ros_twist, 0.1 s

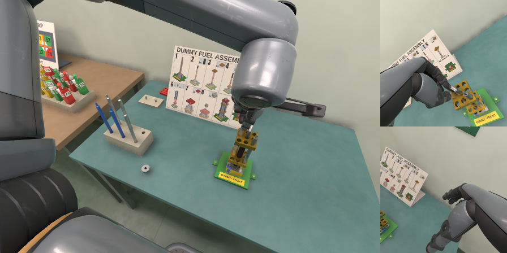R 503 -258 430, -5 26 -97, 99 17 0, 96, tips 17 -13 122, 29 106 123, 6 107 125, -18 107 121. L 458 5 251, 2 0 -100, -100 -7 -2, 7, tips 17 -35 124, 25 -58 125, 6 -58 125, -13 -42 57. Base. Head 22 47. Camera 124 30 563, 63 26 -74, 38 -93 0

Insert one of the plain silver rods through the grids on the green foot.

right_twist: {linear: {x: 0.000, y: 0.000, z: 0.000}, angular: {x: 0.00, y: 0.00, z: 0.00}}
right_gripper: {position: 0.096}
right_thumb: {thumb_x: 0.000, thumb_y: 0.000, thumb_z: 0.000}
right_index: {index_x: 0.000, index_y: 0.000, index_z: 0.000}
right_middle: {middle_x: 0.000, middle_y: 0.000, middle_z: 0.000}
right_ring: {ring_x: 0.000, ring_y: 0.000, ring_z: 0.000}
left_twist: {linear: {x: -0.026, y: 0.162, z: 0.055}, angular: {x: 0.00, y: -0.01, z: 0.26}}
left_gripper: {position: 0.024}
left_thumb: {thumb_x: 0.000, thumb_y: 0.048, thumb_z: 0.000}
left_index: {index_x: 0.006, index_y: -0.048, index_z: 0.000}
left_middle: {middle_x: 0.000, middle_y: -0.051, middle_z: 0.000}
left_ring: {ring_x: 0.000, ring_y: 0.010, ring_z: 0.030}
cmd_vel: {linear: {x: 0.000, y: 0.000}, angular: {z: 0.00}}
head: {pan: 0.00, tilt: 0.00}
